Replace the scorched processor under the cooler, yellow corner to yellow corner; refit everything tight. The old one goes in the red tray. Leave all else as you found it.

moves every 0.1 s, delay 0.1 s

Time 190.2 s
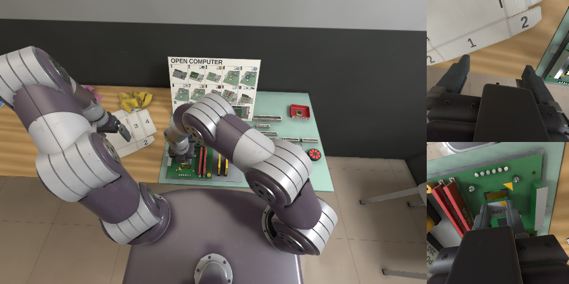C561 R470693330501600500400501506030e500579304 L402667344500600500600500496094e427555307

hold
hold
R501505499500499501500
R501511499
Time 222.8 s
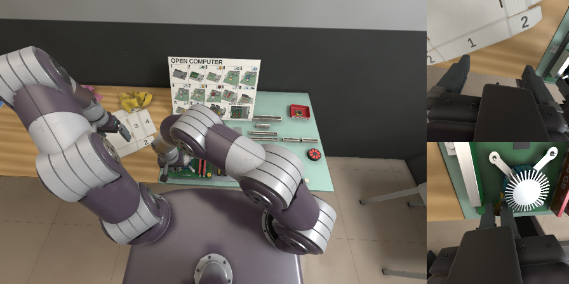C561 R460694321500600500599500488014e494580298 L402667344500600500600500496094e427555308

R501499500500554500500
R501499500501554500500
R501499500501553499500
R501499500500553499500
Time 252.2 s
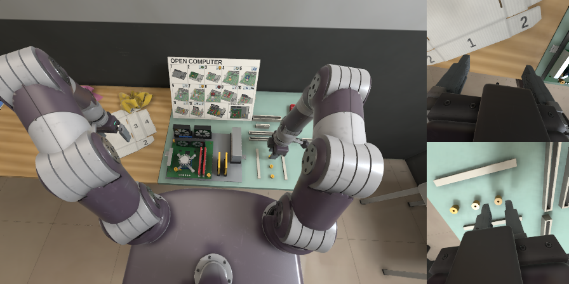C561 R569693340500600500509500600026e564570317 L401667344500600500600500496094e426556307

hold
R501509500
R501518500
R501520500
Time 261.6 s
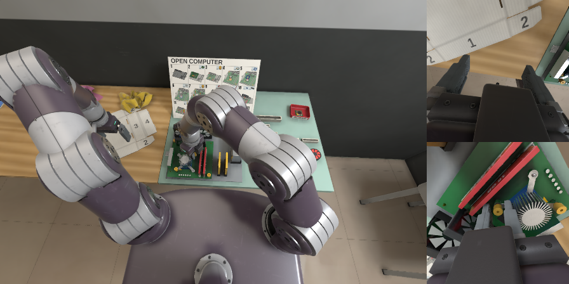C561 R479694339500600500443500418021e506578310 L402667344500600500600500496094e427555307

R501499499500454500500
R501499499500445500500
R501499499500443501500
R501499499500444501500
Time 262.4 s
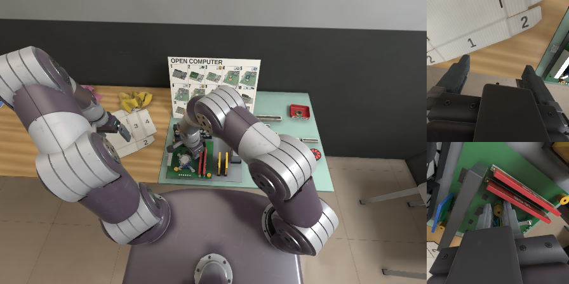C561 R479694339500600500571500430021e506578310 L402667344500600500600500496094e427555307

R501499499499444500500
R501499499500444501500
R501499499500444501500
R501500499500443500500
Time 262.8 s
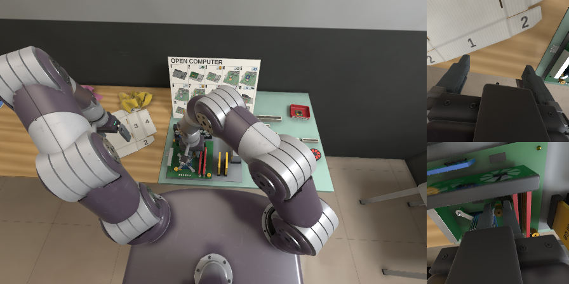C561 R479693339500600500599500517021e506578310 L402667344500600500600500496094e427555307

R501500499500443500500
R500499499500444500500
R501499499500444500500
R501499499500444500500
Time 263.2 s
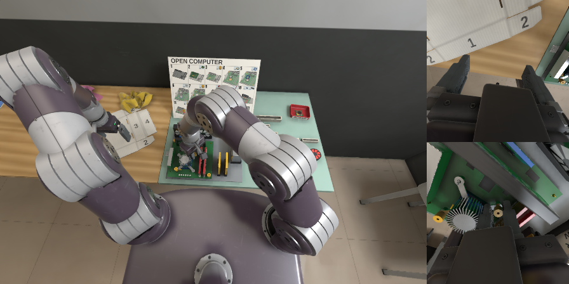C561 R479694339500600500562500578021e506578310 L402667344500600500600500496094e427555307

R501499499499444500500
R501499499499443500500
R501499499500443501500
R501499499500444501500
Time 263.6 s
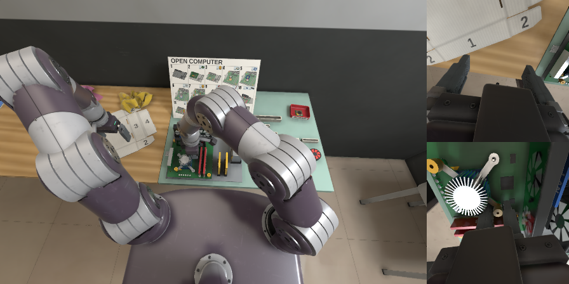C561 R479694339500600499473501596021e506578310 L402667344500600500600500496094e427555307

R501499499500444501500
R501499499500444500500
R501499499500443500500
R500499499500443501500
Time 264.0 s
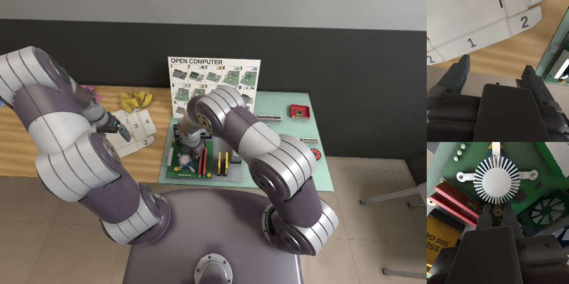C561 R479694339500600500411501545021e506578310 L402667344500600500600500496094e427555307

R500499499500444501500
R501499499500444501500
R501499499500448500479
hold
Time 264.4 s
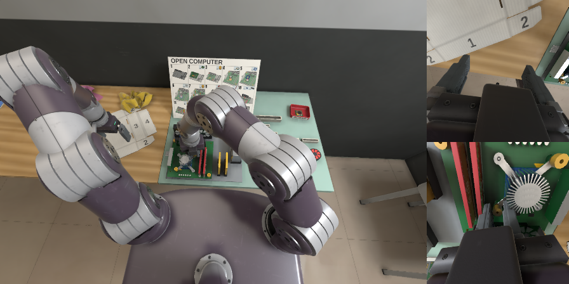C561 R479694339500600500404500473021e506578310 L402667344500600500600500496094e427555307

R501500499500500500500
R500500499500527500500
R500500499501547500500
R500499499501556500500
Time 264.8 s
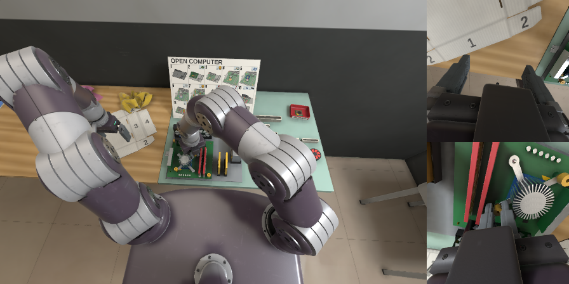C561 R479694339500600500406500465015e505579310 L402667344500600500600500496094e426555307

R500499499500557500500
R500499499500557500500
R500499499501558500500
R500499499501558500500
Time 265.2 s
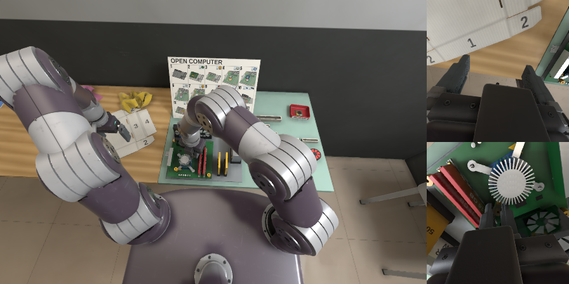C561 R479694339500600500416500554015e506578310 L402667344500600500600500496094e426555307

R500499499500557500500
R500499499500557500500
R499499500500558500500
R499499500500558500500
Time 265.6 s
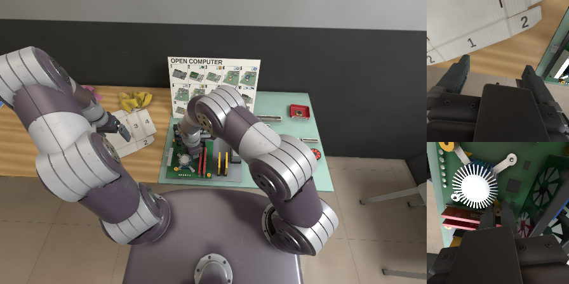C561 R479694339500600500484500599015e506578310 L402667344500600500600500496094e426555308

R499499500500557500500
R499499500500557500500
R499499500500558499500
R499499500500558500500
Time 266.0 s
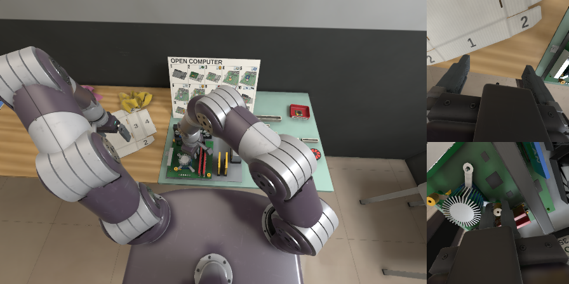C561 R479694339500600500562500578015e505579310 L402667344500600500600500496094e426556308

R500499500501557500500
R500499500501557500500
R500499501501558500500
R500499501501558500500
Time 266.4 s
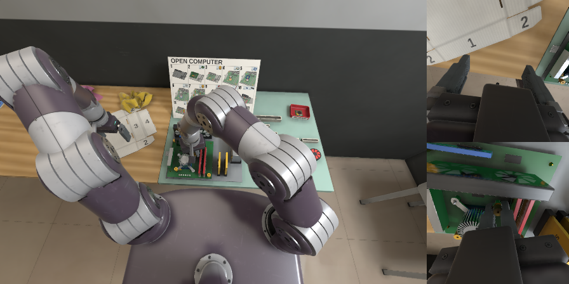C561 R479694339500600499599500516015e506578310 L402667344500600500600500496094e426556308

R500499501501557499500
R500499501501557499500
R500499501501557499500
R500499500501558499500
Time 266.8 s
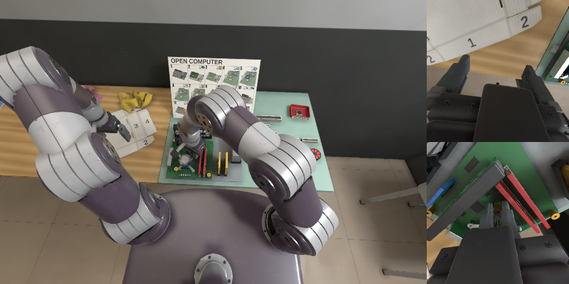C561 R479694339500600499571500430015e506579311 L402667344500600500600500496094e426556308

R501499500501558499500
R501499500501557500500
R501499500501557500500
R501499500501557499500
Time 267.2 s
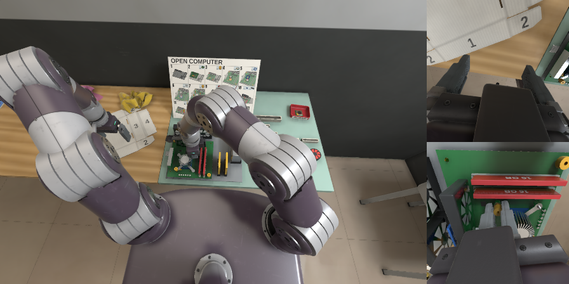C561 R479694339500600500495500400015e506578310 L402667344500600500600500496094e427555308

R501499500501552499500
R501499500500533500500
hold
R501499500500502500500
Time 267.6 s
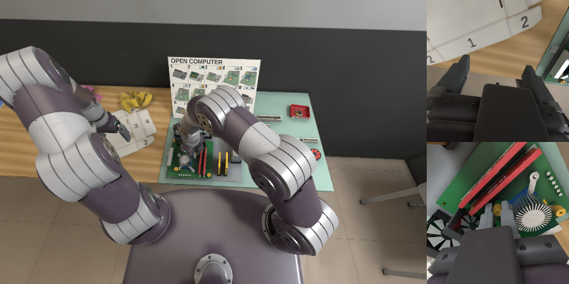C561 R479694339500600500438500421015e506579310 L402667344500600500600500496094e427555308

hold
hold
R501499499500495500510
R501499499500487500506
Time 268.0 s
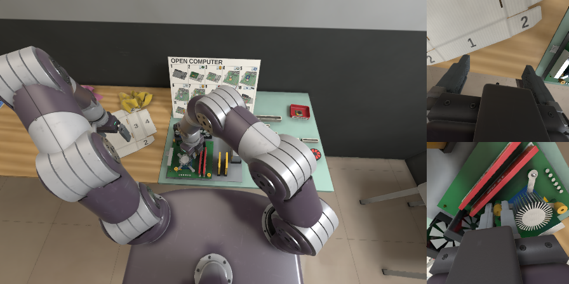C561 R479694339500600500438500421015e506579310 L402667344500600500600500496094e427555308

R501499499500470500500
R500499499500453500500
R500499499500445501500
R501499499500444501500
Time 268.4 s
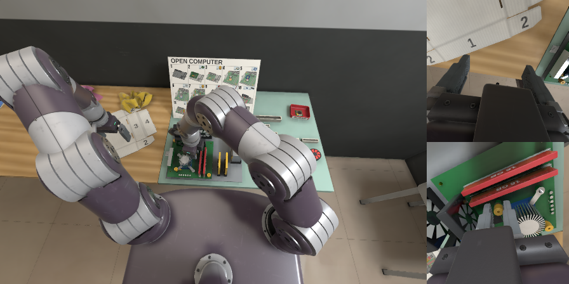C561 R479694339500600500496500400021e506579310 L402667344500600500600500496094e427555307

R502499499500444500500
R501499499500443500500
R501499499499443500500
R501499499499444500500
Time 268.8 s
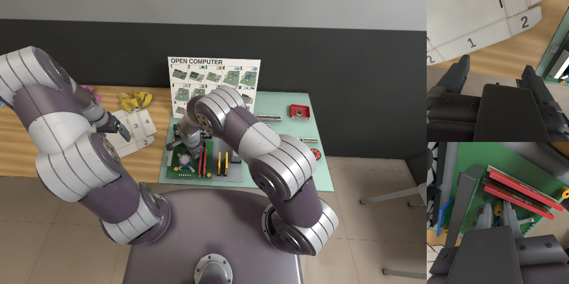C561 R479693339500600500564500423021e506578310 L402667344500600500600500496094e427555307

R501500499500444501500
R501499499500443501500
R501499499500443500500
R501499499500444500500
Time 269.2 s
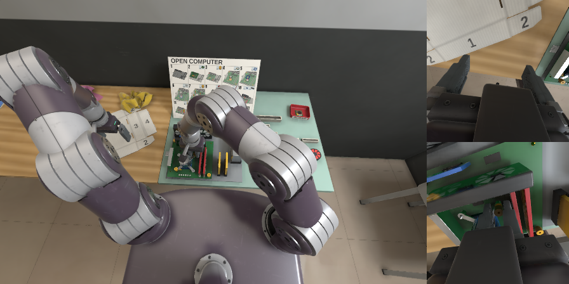C561 R479694339500600500600500507021e506578310 L402667344500600500600500496094e427555307

R501499499500444500500
R501499499500443500500
R501500499499443500500
R501500499499444500500
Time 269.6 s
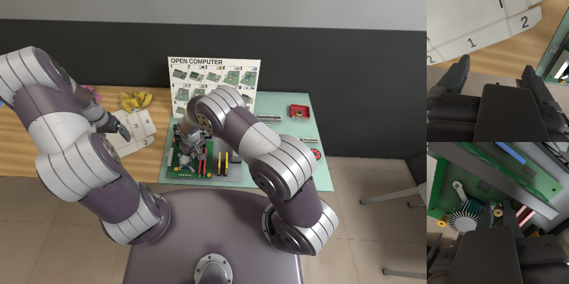C561 R479694339500600500570500572021e506578310 L402667344500600500600500496094e427555307

R500499499500444501500
R500498499500444501500
R501499499500443500500
R501499499500443500500
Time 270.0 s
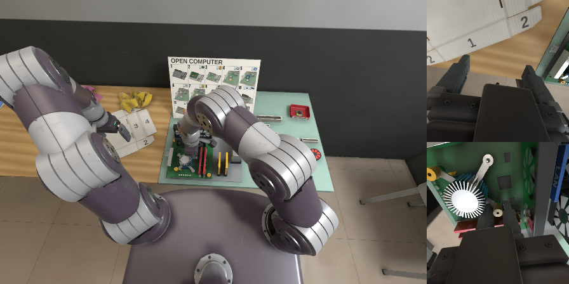C561 R479694339500600500494500600021e506578310 L402667344500600500600500496094e427555307

R501499499500444501500
R501499499500444501500
R501499499500444500500
R501499499500444500500
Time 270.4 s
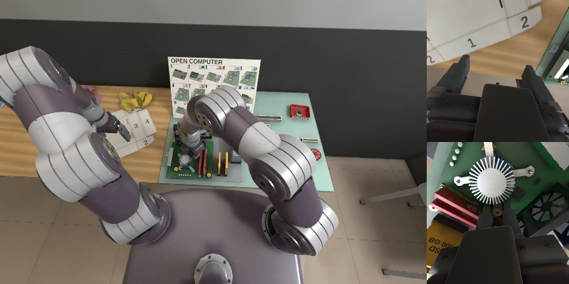C561 R479694339500600500422500562021e506578310 L402667344500600500600500496094e427555307

R501499499500443501500
R501499499500443501500
R501499499500444501500
R501500499500448500479
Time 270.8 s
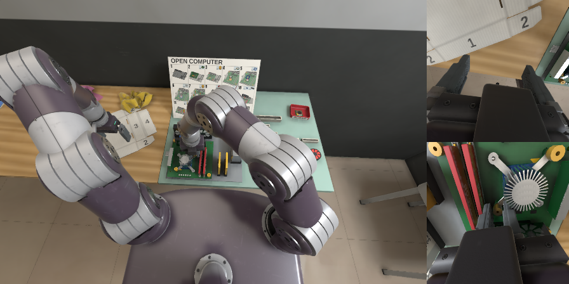C561 R479693339500600500404500473021e506578310 L402667344500600500600500496094e427555307

hold
R500499499500500500500
R501499499500528500500
R501499499500547500500
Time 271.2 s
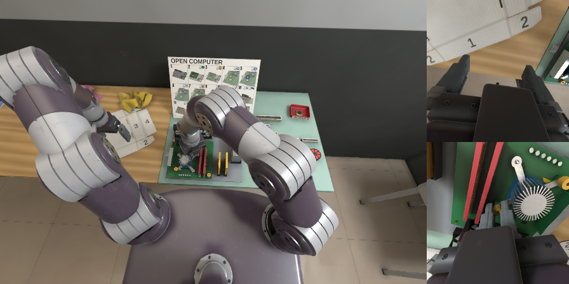C561 R479694339500600500409500458014e505579310 L402667344500600500600500496094e426555307

R500499499501555500500
R500499499501556500500
R500499499500556500500
R500499499500557500500
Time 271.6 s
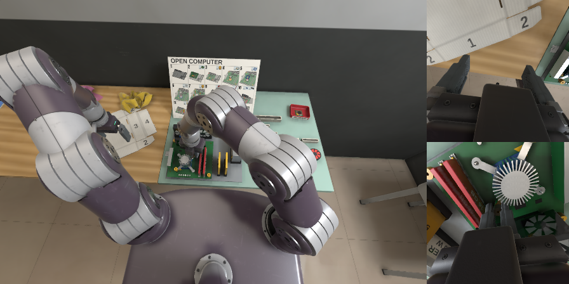C561 R479694339500600500407500536014e505578310 L402667344500600500600500496094e426555307

R500499499500557500500
R500499499500556500500
R499499499500556499500
R499499499500556499500
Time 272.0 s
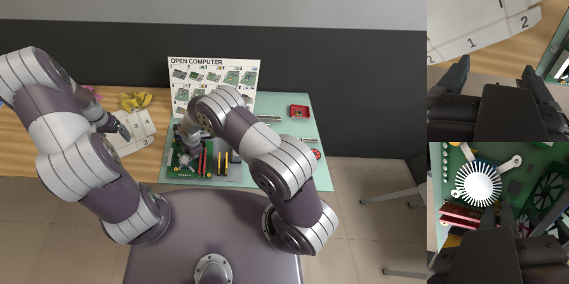C561 R479694339500600500474500597014e505579310 L402667344500600500600500496094e426556307

R499499500500557500500
R499499500501557500500
R499499500501556500500
R499499500501556500500
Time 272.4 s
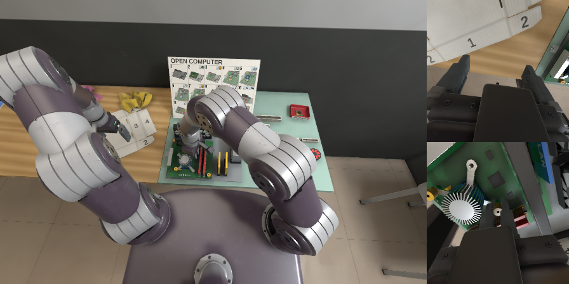C561 R479694339501600500546500589014e505579310 L402667344500600500600500496094e426556308

R499499500501556500500
R499499501501557500500
R500499501501557500500
R500499501501556500500
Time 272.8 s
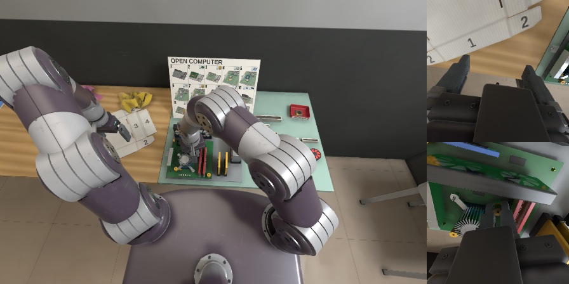C561 R479694339500600499597500525014e505579310 L402667344500600500600500496094e426556308

R500499501501556500500
R500499501501556500500
R500499501501557499500
R500499501501557499500
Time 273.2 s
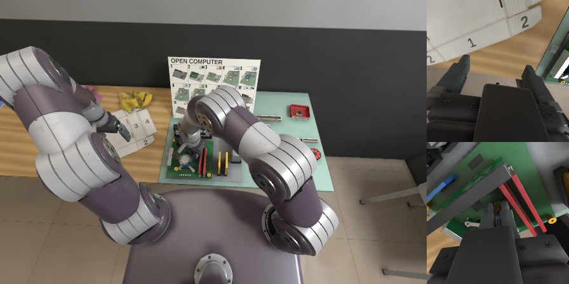C561 R479694339500600499577500437014e506579311 L402667344500600500600500496094e426556308

R501499501501556499500
R501499500501556500500
R501499500501556499500
R501498500501557499500
